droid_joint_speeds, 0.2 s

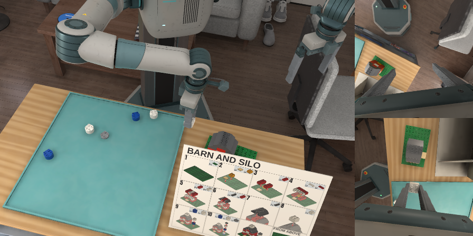R joints 107 26 -102 105 -77 82 22, 567 -79 167, 0 -1 -100, 81 -58 0, 31. L joints 114 55 -93 106 108 -102 61, 549 330 288, 0 0 -100, -15 99 0, 128. Torso joints 615. Base. Camera 1213 -349 1064, -58 20 -79, 26 96 6

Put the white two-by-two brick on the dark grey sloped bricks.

[-0.07, -0.53, 0.07, -0.65, 0.05, 0.07, -0.04, 0.99, 0.00, 0.00, 0.00, 0.00, 0.00, 0.00, 0.00, 0.00, 0.000, 0.000, 0.000, 0.00]
